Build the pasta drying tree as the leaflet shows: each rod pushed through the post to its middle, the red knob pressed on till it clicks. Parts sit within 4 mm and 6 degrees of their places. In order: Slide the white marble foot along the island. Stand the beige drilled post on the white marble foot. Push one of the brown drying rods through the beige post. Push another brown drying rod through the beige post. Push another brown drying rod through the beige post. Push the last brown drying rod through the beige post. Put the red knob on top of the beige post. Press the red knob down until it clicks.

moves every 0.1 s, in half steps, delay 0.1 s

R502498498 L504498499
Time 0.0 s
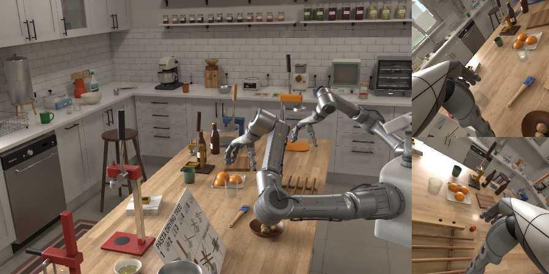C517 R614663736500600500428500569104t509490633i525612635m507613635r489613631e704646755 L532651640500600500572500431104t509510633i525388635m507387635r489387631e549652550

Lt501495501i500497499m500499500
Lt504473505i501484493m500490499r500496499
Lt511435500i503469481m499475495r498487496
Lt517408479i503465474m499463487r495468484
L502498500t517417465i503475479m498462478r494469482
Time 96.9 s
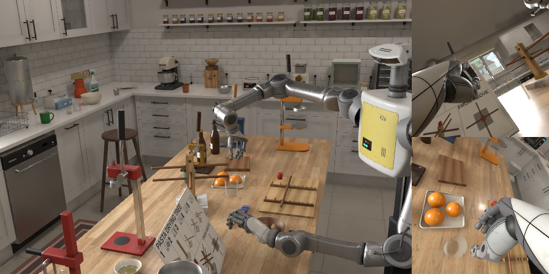C517 R534681736487598488573517566034t515526634i526575635m507576635r489543571e593597762 L522702596434557549552581475000t527412610i525402618m505409620r486416614e649688535

R605548504505552483500
R601548493506552481500
R597548484504552480500
R593548473504552478500e505524505
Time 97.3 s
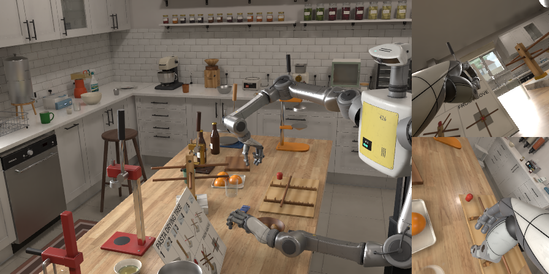C517 R555691736495600496594506534034t515526634i526575635m507576635r489543571e598601766 L522702596434557549552581475000t527412610i525402618m505409620r486416614e649688535

R590546467502552478500
R587544454502552478500
R582544447500552478500
R571540441500548478500 Lt501497498
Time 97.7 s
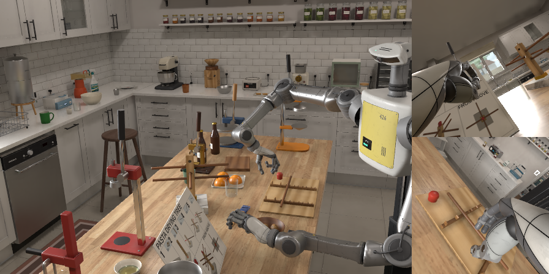C517 R571699730507600498600493502034t515526634i526575635m507576635r489543571e599605767 L522702596434557549552581475000t527412610i525402618m505409620r486416614e649687535

R561534441500542480500 Lt501498498
R544524452499530485500 Lt501497497
R529516465498520491500 Lt501498498
R516508481499510496500 Lt501498497
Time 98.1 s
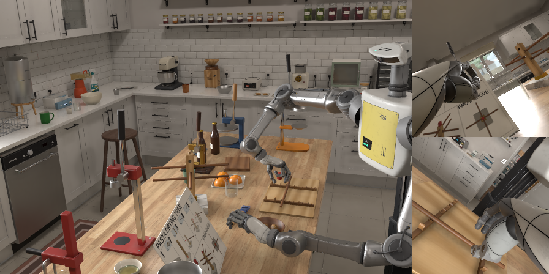C517 R583706719519598495594480474034t515526634i526575635m507576635r489543571e600612767 L522702596434557549552581475000t527412610i525402618m505409620r486416614e649687535

Lt501498498
hold
hold
R505504497t500503500i500497500m500497500
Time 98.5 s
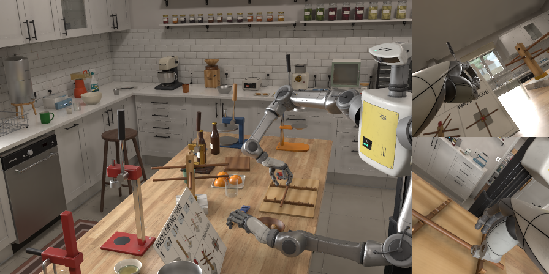C517 R585707716521598494593478470034t515526634i526575635m507576635r489543571e600613767 L522702596434557549552581475000t527412610i525402618m505409620r486416614e649687535

R505514497t501504500i500495500m500495500
R507526495t501504500i500495500
R509536496498502502500t501504500i500496500m500496500
R511540496t500504499m500498499 Lt501498497
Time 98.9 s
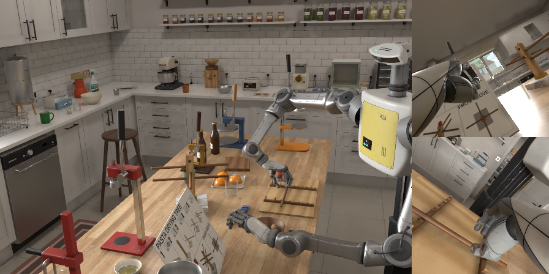C517 R586711716521598494593478470025t515530634i526570635m507571635r489543571e599615766 L522702596434557549552581475000t527412610i525402618m505409620r486416614e649687535

R513540496t501512497i499494498m500494498r500500497 Lt501498498
R511532496t500500501i500499500m500499500r500499500 Lt501498497
R509526498t500503500i500498500m500499500r500500499 Lt501498498
R507518497t499495501i500503501m500502501r500500502
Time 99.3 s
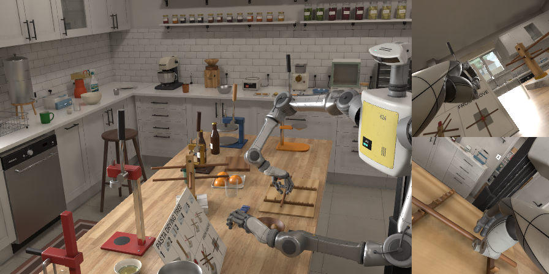C517 R588720715521598493593478469016t516535634i526567635m507568634r489543570e599621765 L522702596434557549552581475000t527412609i525402618m505409620r486416614e649687535

R507510497m500501501
R504504499r500500501
R502500498
hold
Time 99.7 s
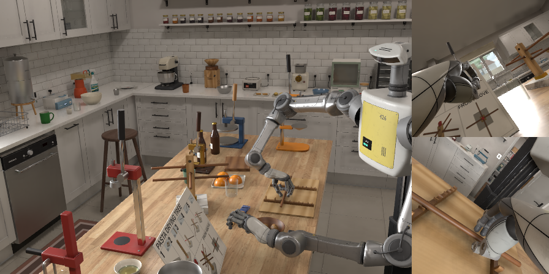C517 R588722715521598493593478469020t516533634i525569635m507569635r489543572e599622765 L522702596434557549552581475000t527412610i525402618m505409620r486416614e649687535

hold
Rt502514499i500491499m499489497
hold
Ri499490498m499489497
Rt502513498i498489498m500489497
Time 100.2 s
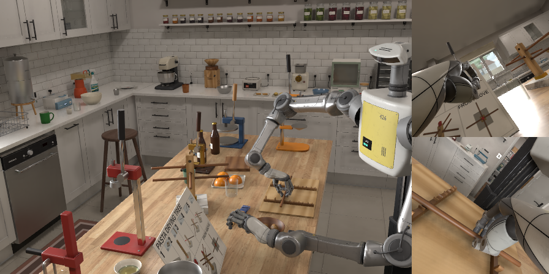C517 R588722715521598493593478469008t517539635i526563635m506563634r489543572e599622765 L522702596434557549552581475000t527412610i525402618m505409620r486416614e649687535

Rt504520495i498489497m500489496
Rt505526492i498488496m500488495
Rt506532487i497485493m499487493
Rt507534487m499486492
